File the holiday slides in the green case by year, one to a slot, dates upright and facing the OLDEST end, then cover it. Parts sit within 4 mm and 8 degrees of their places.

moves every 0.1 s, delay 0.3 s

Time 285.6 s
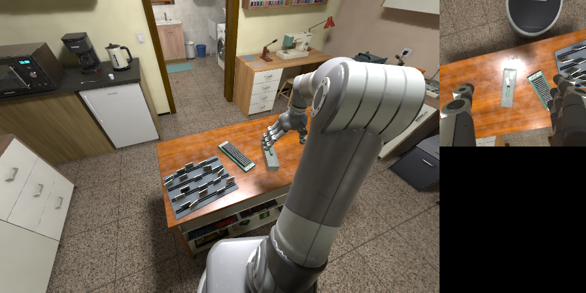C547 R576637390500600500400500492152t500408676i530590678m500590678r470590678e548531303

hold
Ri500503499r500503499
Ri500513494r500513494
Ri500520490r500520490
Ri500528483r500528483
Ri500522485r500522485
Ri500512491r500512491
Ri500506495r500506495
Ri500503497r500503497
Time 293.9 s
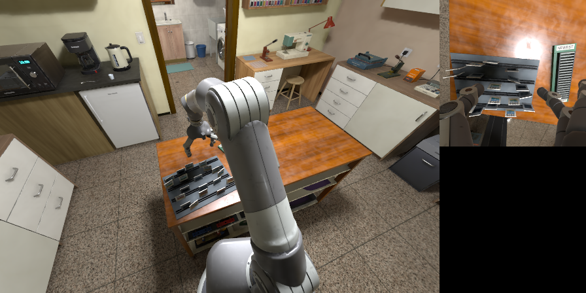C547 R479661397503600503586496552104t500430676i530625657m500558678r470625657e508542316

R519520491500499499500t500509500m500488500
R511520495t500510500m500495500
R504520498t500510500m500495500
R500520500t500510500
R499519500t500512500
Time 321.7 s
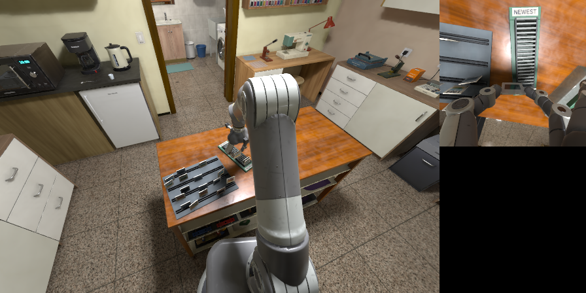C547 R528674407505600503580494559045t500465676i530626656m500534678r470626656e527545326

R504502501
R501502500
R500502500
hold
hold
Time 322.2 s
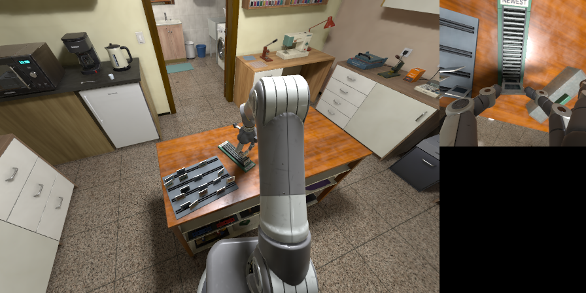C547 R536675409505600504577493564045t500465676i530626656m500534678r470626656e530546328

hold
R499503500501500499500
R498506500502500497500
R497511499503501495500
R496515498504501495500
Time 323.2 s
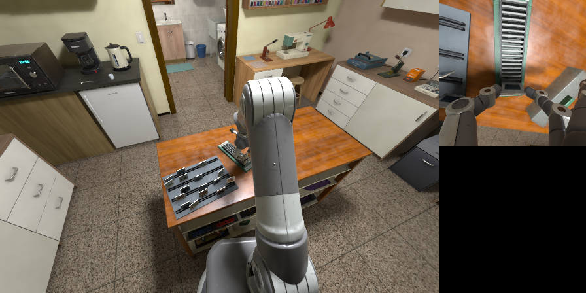C547 R535683408513599509576484563045t500465676i530626656m500534678r470626656e524548329

R498503498
R499504499499500502500
R501506501498500503500
R503509502496500505500t500499500m500497500
R504510502495500506500t500499501m500496500
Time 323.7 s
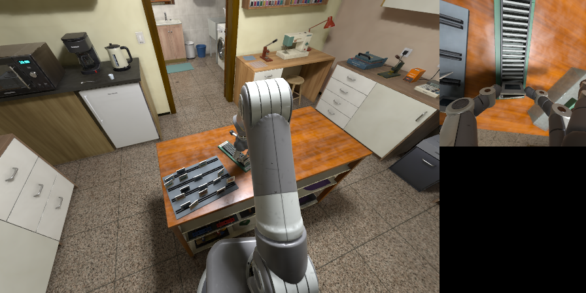C547 R535685408512599509576485563045t500466676i530626656m500534678r470626656e524549331

R503508502497500505500m500494500
R501505501499500503500m500492499
Rt500503500m500492498
Rt500505499m500492498
hold
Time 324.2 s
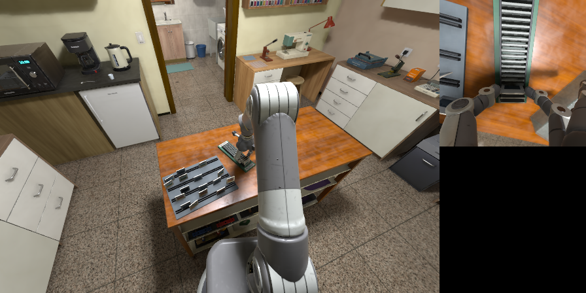C547 R536690409504600503577495564047t500463677i530626656m500533679r470626656e530553335

hold
Rt500501500m500500499
Rt500499500m500499500
R500497500t500498500m500501500
R500493500t500497500m500502500
R500486500t500495500m500503500
R500481500t500495500m500505500
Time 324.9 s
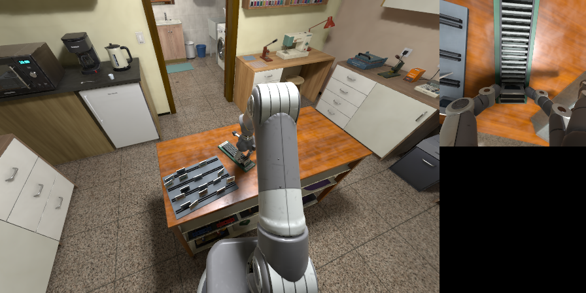C547 R536689409504600503577495564048t500463677i530626656m500534678r470626656e530553335

R499481498499497500500t500497500i500499501r500499501e504491492
R497485497499492500500m500502500e505491492
R493492494500485500500e504492492
R489497490501477499500e504492491
R486499486500470499500t500500499
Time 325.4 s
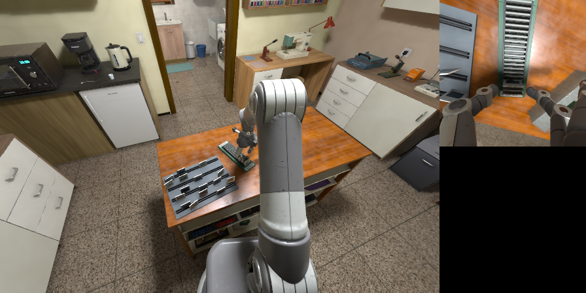C547 R535681408504600503573495568057t500458677i530626656m500539678r470625656e531548331

R484499485500466500500
R484500485500464500500
R484500485501464500500
R483500484501464501500
R483500484500464501500
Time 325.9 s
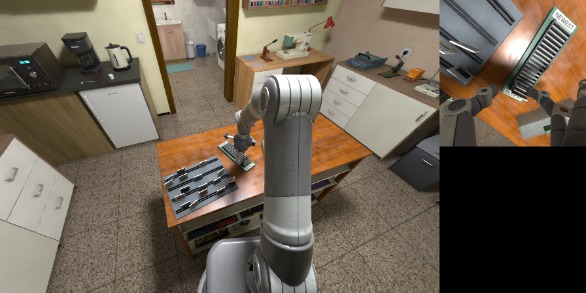C547 R527680401502600506523494597057t500458676i530625657m500539678r470625657e535543325

R484500485500464500500
R483500484500464500500
R483500484500464501500
R484500485500464501500
R484500485500465501500
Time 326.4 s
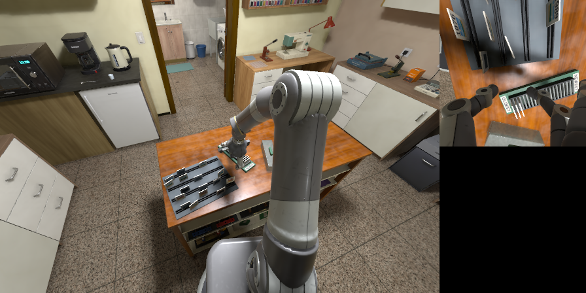C547 R517680392497600507454492589057t500458676i530625657m500539678r470625657e540540321

R483500485500464501500
R483500485500464501500
R483500485500464501500
R483500486500464501500
R483501485499464501500
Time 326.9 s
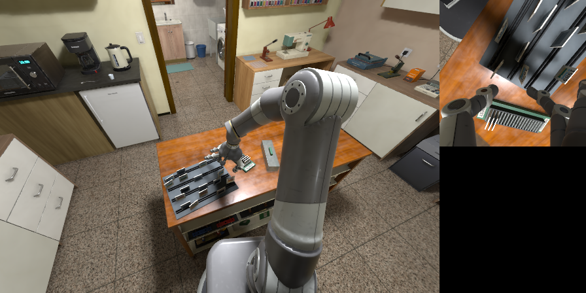C547 R508680384492600503408491537057t500458676i530625657m500539678r470625657e545540320

R484504485499465501500
R484506486500466502500
R486505487500470501500
R488505490499476501500
R492504494499485501500
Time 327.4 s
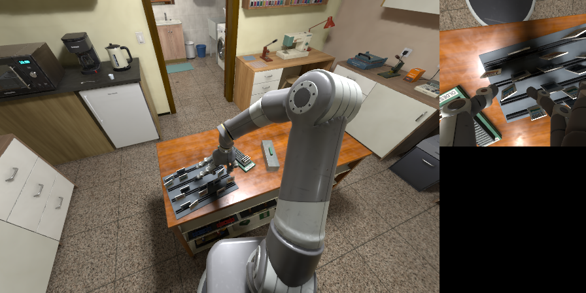C547 R499681375490599497405489470057t500458676i530625657m500539678r470625657e549542323

R497503497500492500500
R499502498
hold
R500501500
hold
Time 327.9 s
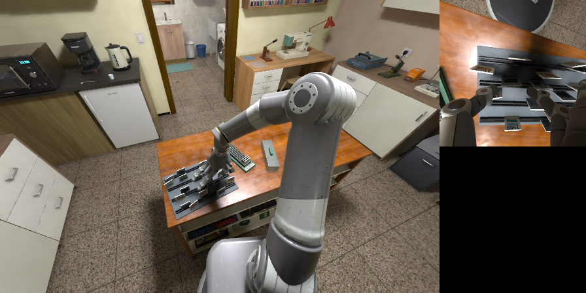C547 R495683372491599494417489445057t500458676i530625657m500539678r470625657e549544325

R500500500
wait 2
R500502500500499500500
R500506501
R500510501
R500512500
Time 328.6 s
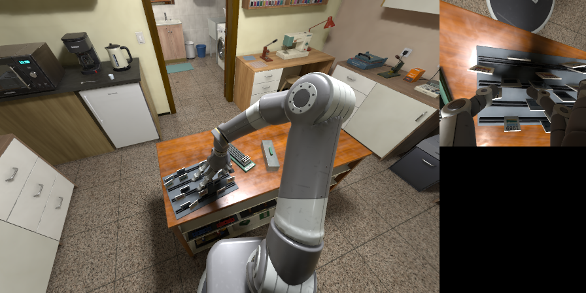C547 R495684372491599494417489446057t500458676i530625657m500539678r470625657e549545326

R500512500
R500510500
R501507500
R501504500
hold
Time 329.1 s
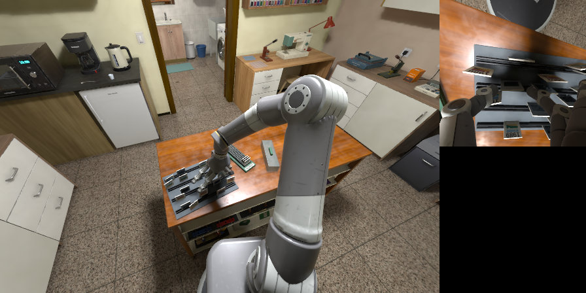C547 R495689372491599493417489445057t500458676i530625657m500539678r470625657e548548330

hold
hold
Rt500507500i500501499m500494500r500501499
hold
hold
hold
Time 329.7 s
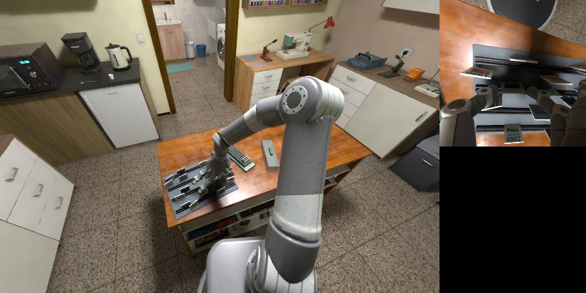C547 R495691372491599494417489445056t500459676i530625656m500538678r470625656e548549330

Rt500504500m500496499
Rt500505500m500494498
Rt500506500m500492498
Rt500506500m500490498
Rt500507499m500489498
Rm500488498
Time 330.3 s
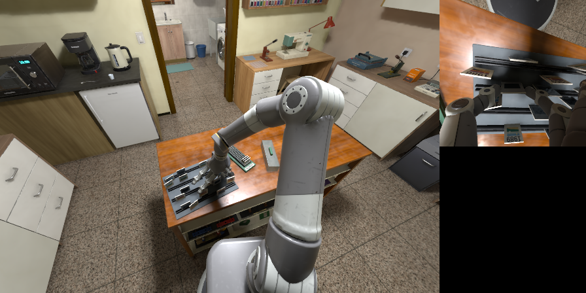C547 R495691372491599494417489445046t500465676i530626656m500534678r470626656e548549330

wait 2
R500497500
R500491500
R500480500
R500471500
R500467500
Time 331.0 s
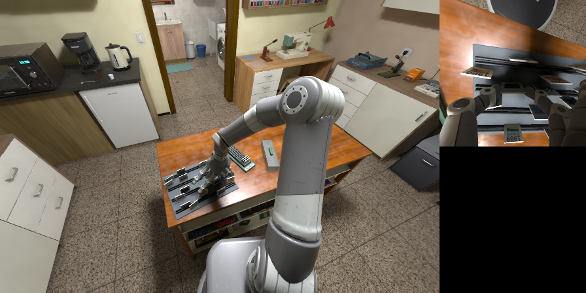C547 R495690372491599494417489445045t500465677i530626656m500534678r470626656e549547329

R501469501499502500500
R504478504499508500500
R507488506500515500500
R511496509500523500500
R513499512500528500500
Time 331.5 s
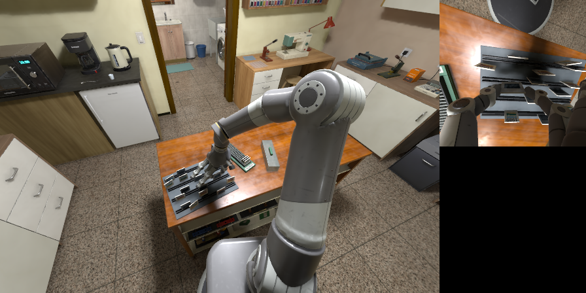C547 R495674373490599494416488447045t500465677i530626656m500534678r470626656e550540319

R514500515500532500500
R515500515500534500500
R516500515500535500500
R516500515500535500500
R516500515500534500500
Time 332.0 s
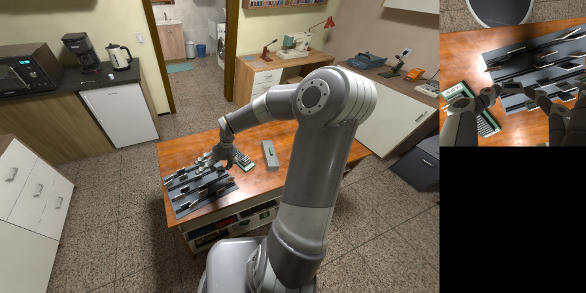C547 R502672379488599499401488496045t500465677i530626656m500534678r470626656e548538316

R516500515500534500500
R516500515500535499500e494499500
R515500514500535499500
R515500515501534500500
R515500515501534500500
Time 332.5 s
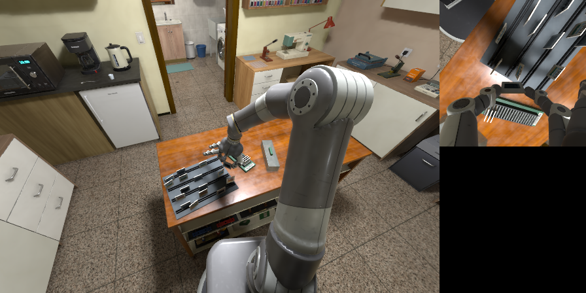C547 R511673388490599506420489559045t500465677i530626656m500534678r470626656e545537316

R515500515500535500500
R515500515500535499500
R515500515500535499500
R515499515501534500500
R516500516501534500500
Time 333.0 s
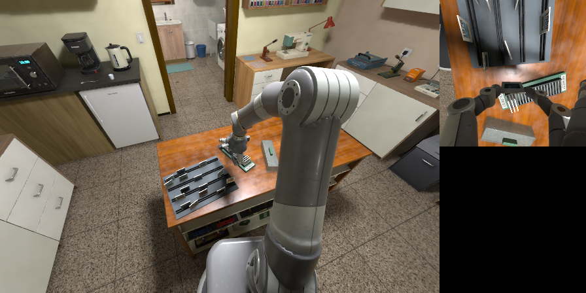C547 R520673396496599510476489596045t500465677i530626656m500534678r470626656e539538318

R515501515500535499500
R514503515500534499500
R514504515500533500500
R513504513500528500500
R510503511501522499500
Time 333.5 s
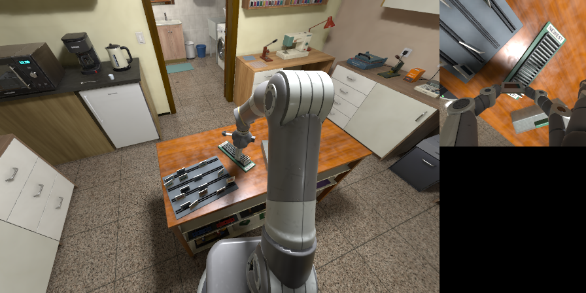C547 R528673405504599510542489590045t500465677i530626656m500534678r470626656e533542323

R506502506501514499500
R502502503500507500500
R502502501
R501502500
R500502499
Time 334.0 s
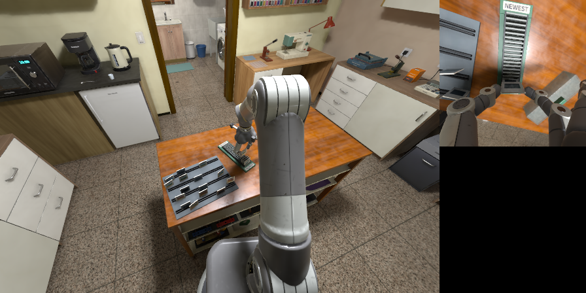C547 R534675411508599507575489565045t500465677i530626656m500534678r470626656e530546328

hold
hold
hold
R500503500502501499500
R500506499503501497500
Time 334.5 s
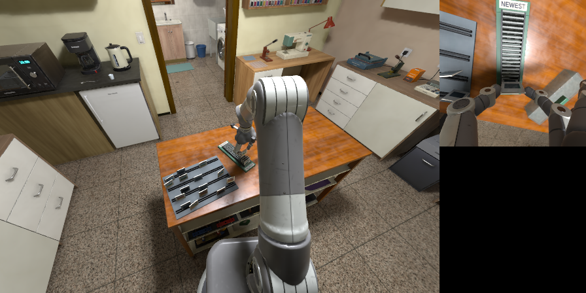C547 R534676411508599507576489564045t500465677i530626656m500534678r470626656e529546328

R498511497504500496500
R498514497504499495500
R499514498503500496500
R500512500
R500508500
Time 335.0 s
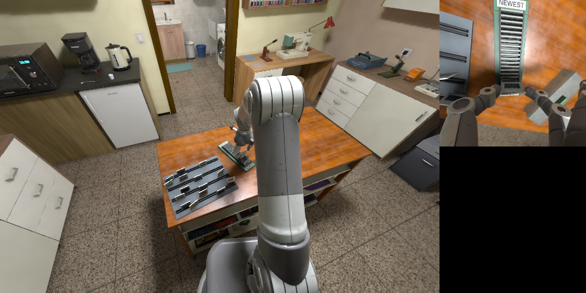C547 R534680410513598512576483563045t500465677i530626656m500534678r470626656e525546328

R500505499
R498504498
R498504498
R500505500499500501500
R501506501498500503500
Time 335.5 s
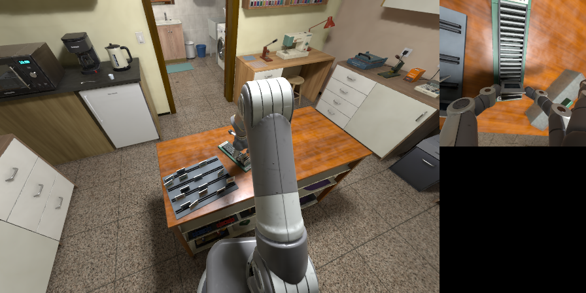C547 R533685410515598514576480562045t500465677i530626656m500534678r470626656e523548330

R503508502496500505500
R504509503495500506500
R503508503496500505500
R501505501
R500502500500500501500
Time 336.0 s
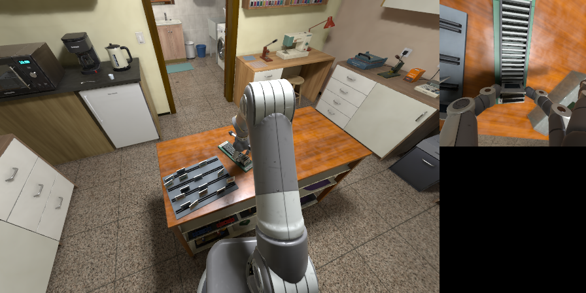C547 R534688410510599509576486563045t500465677i530626656m500534678r470626656e528551334

hold
hold
Rt500500499m500499500
R500499500t500500499
R500497500t500499500m500501500
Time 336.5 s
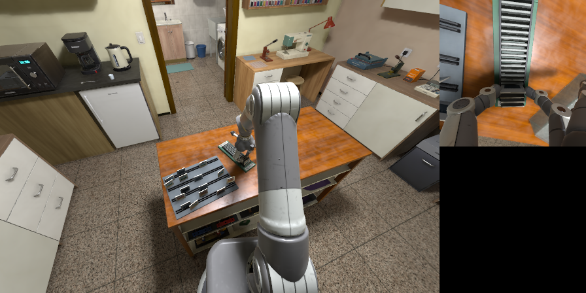C547 R534690411507600507577491563045t500465677i530626656m500534678r470626656e530553335

R500493500t500499500m500502500
R500487500t500497501m500503500
R500481499t500496500m500504500
R497481496t500495500i500499501r500499501
R492485492
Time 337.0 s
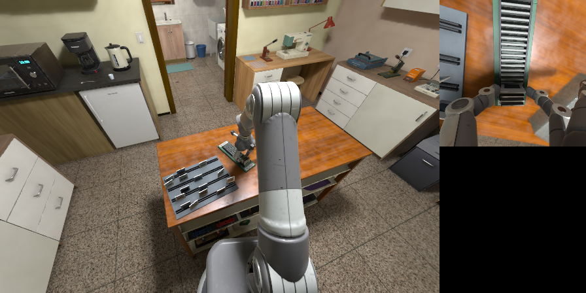C547 R534688411507600507577490563049t500463676i530626656m500536679r470626656e530551333

R484492485499501500500t500498499m500501499
R476497477499502500500t500500499e492489487
R468499469499502500500
R463499464499502500500
R461500463499502501500
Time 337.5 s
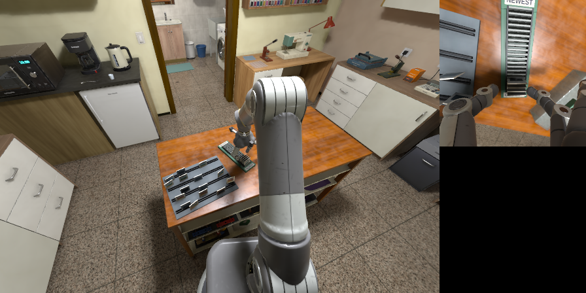C547 R529680405507600506578491562057t500458676i530625656m500539678r470625656e528545326

R461500462499503501500
R462500462499503501500
R461500462499502500500
R461501463499502500500
R461502463499503501500
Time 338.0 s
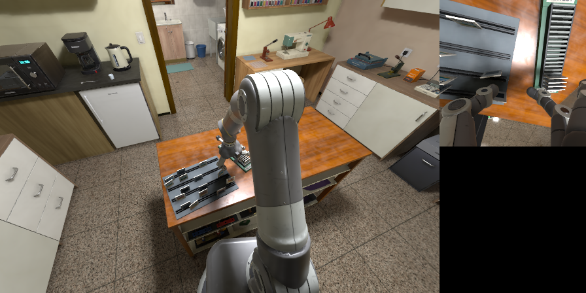C547 R508680385506600505581492559057t500459676i530625656m500539678r470625656e519538315

R462503462499503501500
R463504464499502501500
R468505469499502501500
R475506475
R484504485
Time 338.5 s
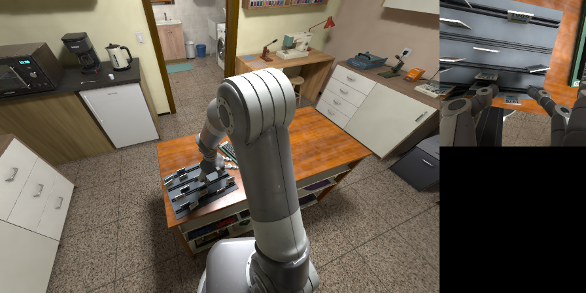C547 R487681364506600504584493555057t500459676i530625656m500539678r470625657e510535305

R491502492499501501500
R497502496
R500502499500500500500
R500501500
hold
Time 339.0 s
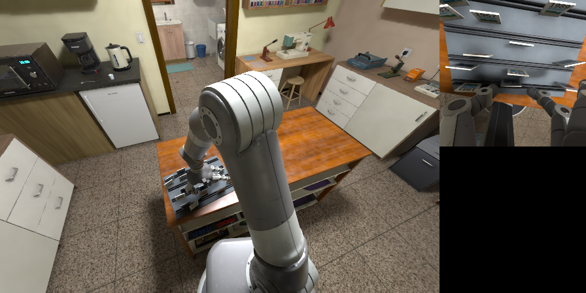C547 R477683354505600503585494552057t500459676i530625657m500539678r470625657e506535303

hold
R500502500
R500506500
R500510501
R500512501
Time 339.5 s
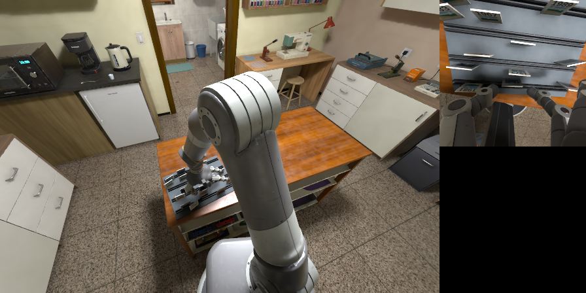C547 R477684354505600503585494553057t500459676i530625657m500539678r470625657e505535303

R500511500
R500509500
R500507500
R500504500
hold
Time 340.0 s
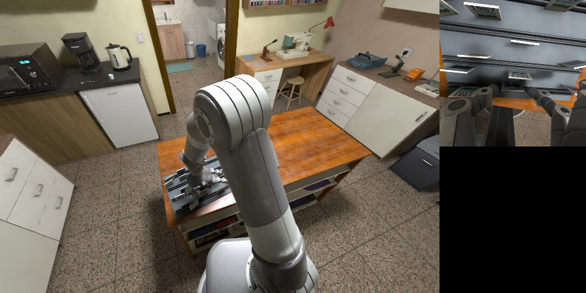C547 R477689354505600503585494553057t500459676i530625657m500539678r470625657e503538307

hold
Rt500506500i500501499m500493500r500501499
hold
hold
hold
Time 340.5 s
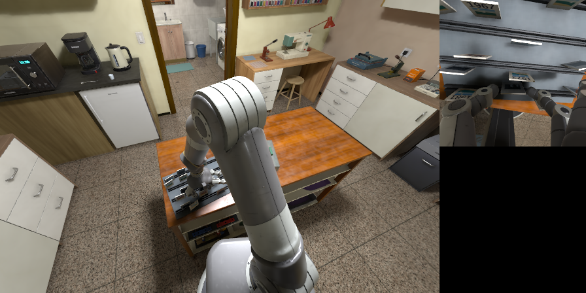C547 R477691354505600503585494553057t500459676i530625657m500539678r470625657e502539307

Rt500504500m500497500
Rt500506500m500495500
Rt500507500m500493500
Rt500507500m500491500
Rt500507499m500490499
